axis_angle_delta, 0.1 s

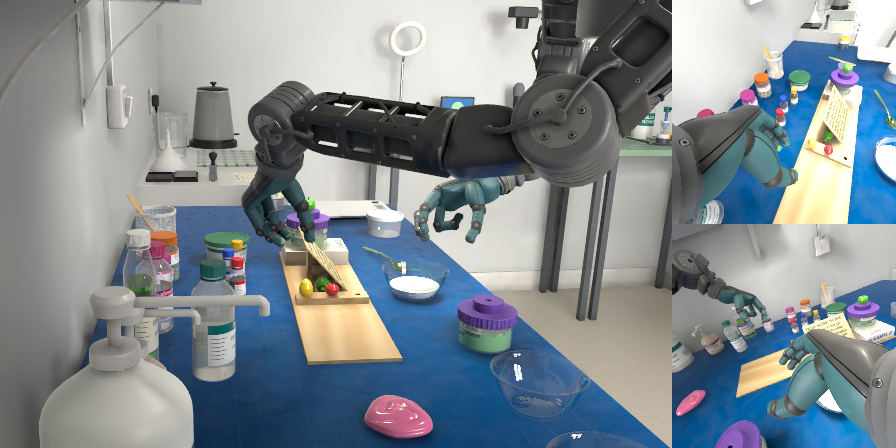R 237 -147 142, 35 68 -65, 88 -47 -2, 59, tips 15 10 124, 24 83 126, 6 84 125, -10 40 66. L 491 -107 151, -45 -14 -88, -67 71 22, 38, tips 15 -20 125, 23 -73 126, 6 -73 125, -10 -41 66. Base. Camera 584 898 433, -15 -96 -25, -99 14 3

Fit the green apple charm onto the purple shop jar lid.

right position: 0.0 -0.4 0.1; rotation: -1.00 -0.02 0.05 0.2; gripper: 5.8; thumb: 0.0 0.0 0.0; index: 0.0 0.1 0.0; middle: 0.0 0.0 0.0; ring: 0.0 0.1 -0.1
left position: 0.0 -0.5 0.0; rotation: -0.90 -0.14 -0.42 0.2; gripper: 3.8; thumb: 0.0 0.0 0.0; index: 0.0 0.0 0.0; middle: 0.0 0.0 0.0; ring: 0.0 0.1 0.0
base: 0.2 -3.7 0.1
